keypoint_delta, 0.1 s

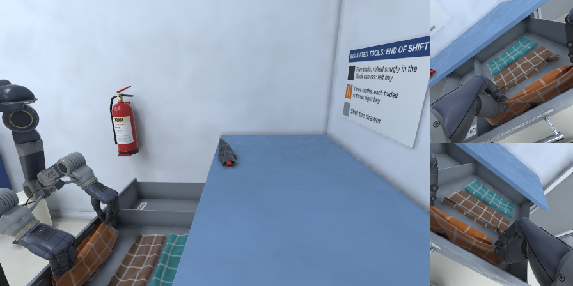R -430 494 507, 1 100 9, 99 0 -10, 0, tips 15 36 124, 21 49 125, 4 50 126, -13 47 122, -28 49 110. L -411 495 701, -1 100 -10, -99 0 10, 0, tips 15 -39 125, 22 -53 126, 4 -52 126, -13 -47 122, -28 -49 110. Base. Camera 1282, -1 30 95, 100 4 0

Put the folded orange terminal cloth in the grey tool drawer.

R503517500502499499502499499t501517494i499491497m500495498r500501500l500500500 L504516499502501501502501501t502482493i499510496m500505498r500500500l500500500 B500500500
